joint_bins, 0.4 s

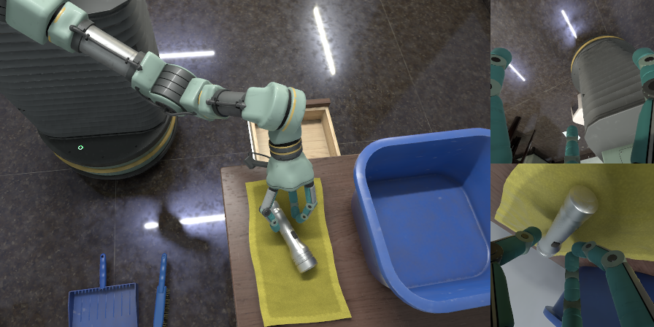R joints 59 24 26 66 109 113 72, 564 -674 153, 16 -60 -78, 93 35 -8, 27, tips 0 -49 147, 7 4 147, -7 4 148. L joints 126 23 -102 105 -90 103 -45, 418 64 300, 0 0 -100, 0 -100 0, 142, tips 0 82 147, 71 -41 147, -71 -41 147. Torso joints 136. Camera 397 -832 828, 11 39 -92, 99 -13 6

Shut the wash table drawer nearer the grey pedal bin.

114 103 100 162 82 165 86 12 128 133 128 127 128 128 129 127 128 129 128 128 127 128 129 127 255 128 128 128 128 128 128 128 128 128 127
